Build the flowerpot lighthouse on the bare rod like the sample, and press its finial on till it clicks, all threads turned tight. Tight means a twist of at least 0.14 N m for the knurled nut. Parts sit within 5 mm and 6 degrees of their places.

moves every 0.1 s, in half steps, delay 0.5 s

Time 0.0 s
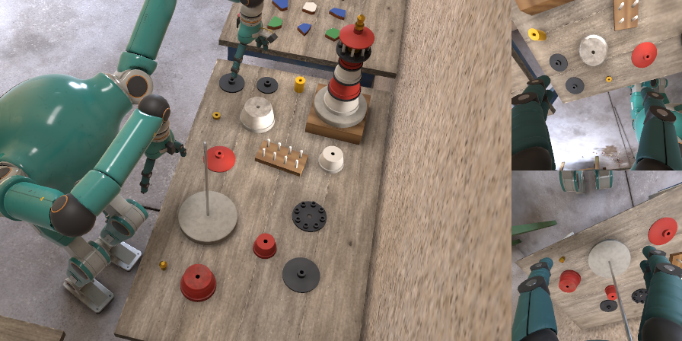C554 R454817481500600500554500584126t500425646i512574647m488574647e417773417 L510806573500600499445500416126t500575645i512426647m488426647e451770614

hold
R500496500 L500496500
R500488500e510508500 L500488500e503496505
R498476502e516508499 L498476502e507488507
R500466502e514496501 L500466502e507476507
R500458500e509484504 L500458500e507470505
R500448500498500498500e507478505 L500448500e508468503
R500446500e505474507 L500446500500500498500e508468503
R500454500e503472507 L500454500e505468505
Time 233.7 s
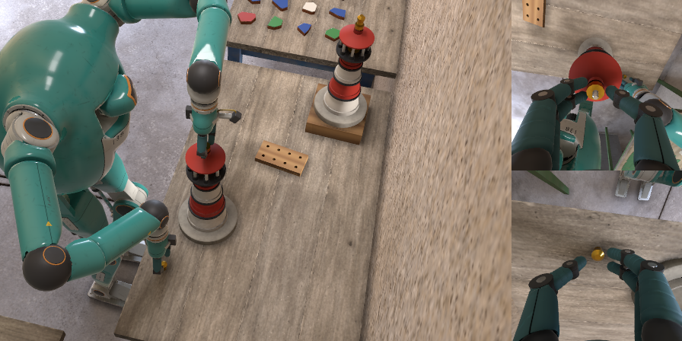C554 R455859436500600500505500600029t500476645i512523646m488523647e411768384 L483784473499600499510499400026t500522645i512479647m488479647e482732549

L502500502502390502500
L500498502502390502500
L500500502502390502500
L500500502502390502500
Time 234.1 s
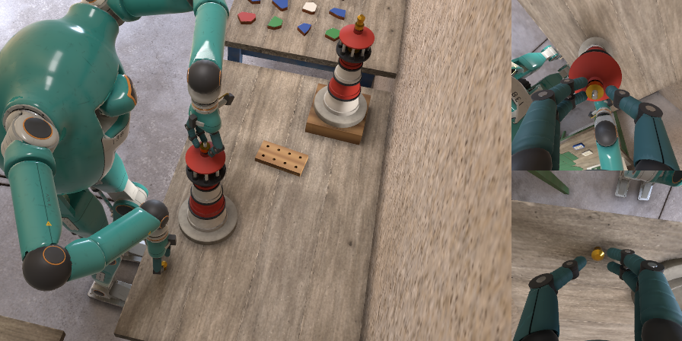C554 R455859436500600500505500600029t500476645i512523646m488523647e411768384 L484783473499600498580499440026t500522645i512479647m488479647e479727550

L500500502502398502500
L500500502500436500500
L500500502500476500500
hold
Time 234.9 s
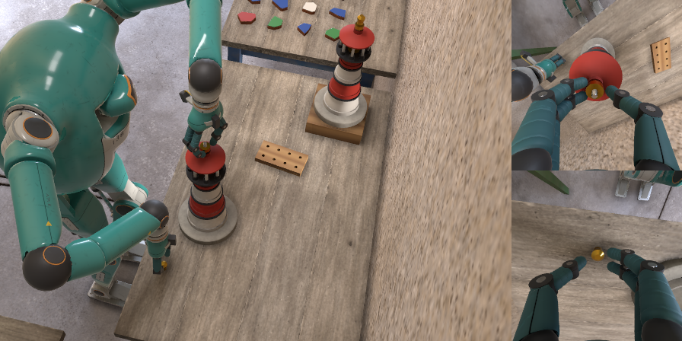C554 R455859436500600500505500600029t500476645i512523646m488523647e411768384 L484783474500600498571501570026t500522645i512479647m488479647e475720550

L500500498498580498500t500501500i500506500m500506500e508512499
L502500498498596498500i500501500m500506500
L502500498498598498500t500494498i500505498m500503499
L500502498500596498500t500484494i500512495m500509495
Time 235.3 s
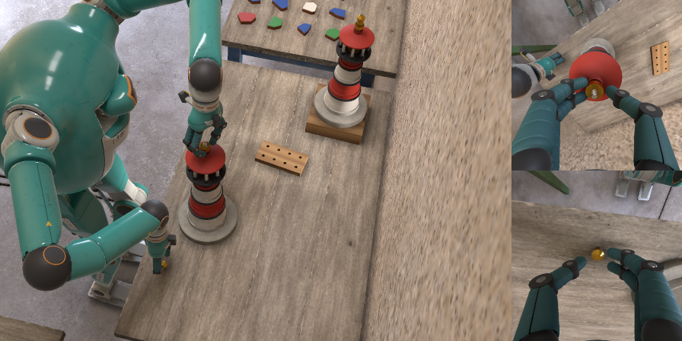C554 R455859436500600500505500600029t500476645i512523646m488523647e411768384 L484783474499600498574502568022t500520645i512480647m488481647e475720550

L500500500500598498500t500476489i500520491m500516492
L500500500498598498500
L500500500498598498500t500479490
L500498500498598498500t500478489i500520491m500517492
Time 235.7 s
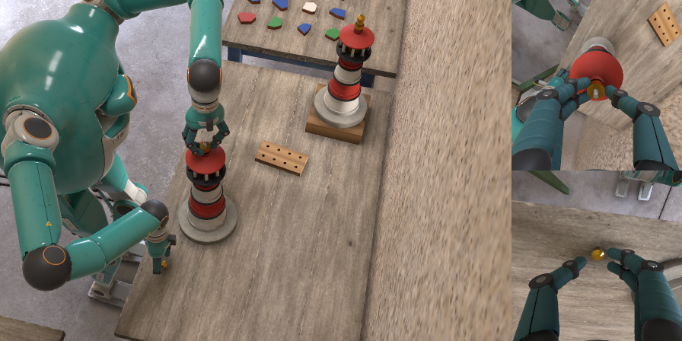C554 R455859436500600500505500600029t500476645i512523646m488523647e411768384 L484783473500600498599501516019t500520646i512482648m488486647e477724550

L500500500500598498500t500477489i500521491m500518492
L500500500500598498500
L500498500498598498500m500517492
L500498500498598500500
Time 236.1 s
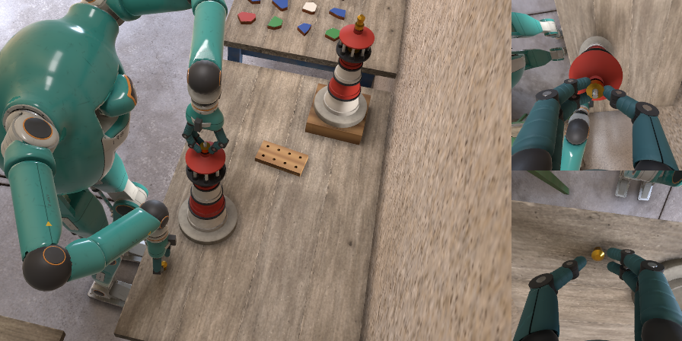C554 R455859436500600500505500600029t500476645i512523646m488523647e411768384 L483784473500600498584499446014t500516645i512484647m488487646e480729549

L500500500498592500500e504508501
L502498500498572498500
L502498498498550498500
L500498498498538500500
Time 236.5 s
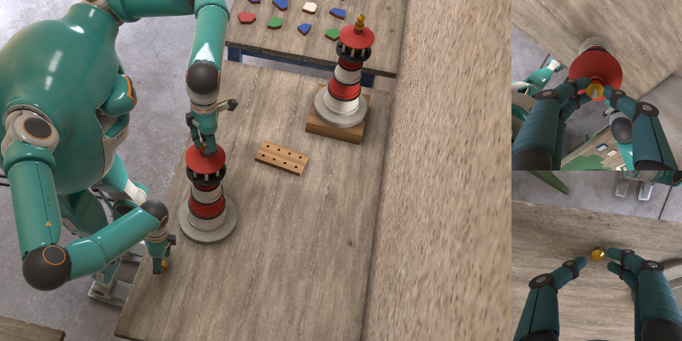C554 R455859436500600500505500600029t500476645i512523646m488523647e411768384 L483784473500600499526499403014t500516645i512484647m488487646e482733549

L500498498498536500500
L502498498500538500500
L502498498500538500500
L500498498498536500500
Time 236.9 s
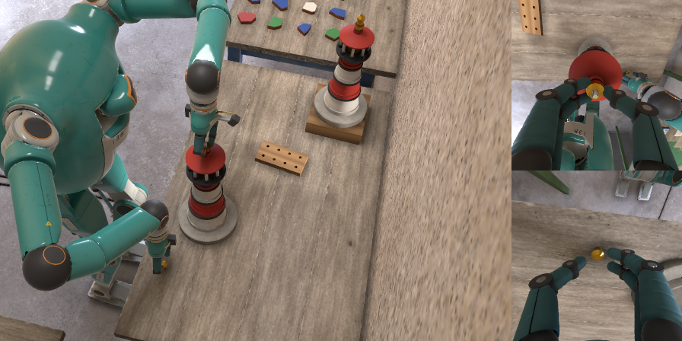C554 R455859436500600500505500600029t500476645i512523646m488523647e411768384 L483784473500600499466499406014t500516645i512484647m488487646e482735549

L500498498498536500500
L502498498498536500500
L500498498498536500500
L500500498498538500500
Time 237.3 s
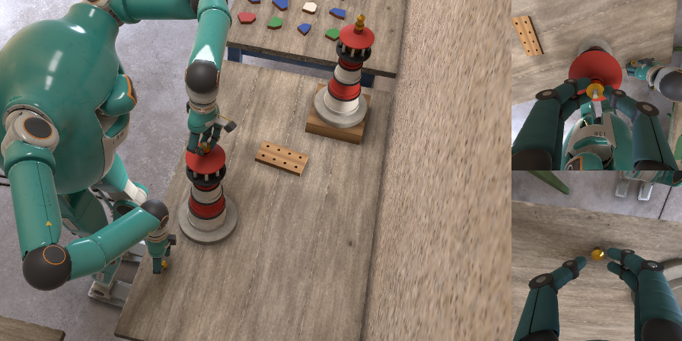C554 R455859436500600500505500600029t500476645i512523646m488523647e411768384 L483784473499600499441499419014t500516645i512484647m488487646e483736549

L500500498500538500500
L500498498500536500500
L500498498498536500500
L500498498498536500500
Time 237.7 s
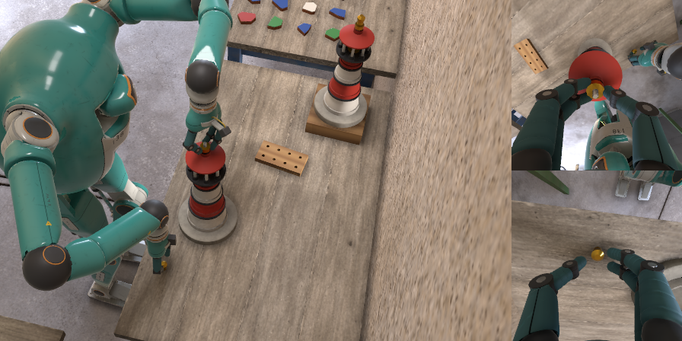C554 R455859436500600500505500600029t500476645i512523646m488523647e411768384 L482784474499600499422499438014t500516645i512484647m488487646e484737549

L500498498498538500500
L500498498500538500500
L500498498500536500500
L500498498498536500500
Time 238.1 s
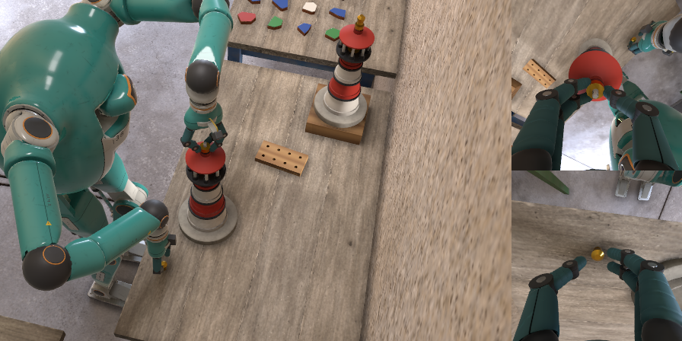C554 R455859436500600500505500600029t500476645i512523646m488523647e411768384 L482784474499600499408499462014t500516645i512484647m488487646e484739549

L500498498498538500500
L500498498500538500500t500476488m500516493
L500498498500534500500
L500498498498526500500
